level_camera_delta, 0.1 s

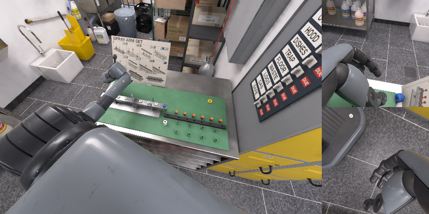R 272 918 -273, -40 62 -67, 31 78 54, 32, tips 17 23 124, 26 71 125, 6 71 124, -15 71 121. L -351 592 633, -3 79 61, 97 -14 22, 17, tips 17 -23 123, 26 -69 125, 6 -44 75, -13 -40 67. Base. Head 31 57. Camera 1559, 0 84 54, 100 0 0

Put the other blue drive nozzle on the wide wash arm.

R500500500500500500499t500500500i500500499m500499500r500500500 L502505504500498500499t500499500i500499500m500500500r500500500 B500500500
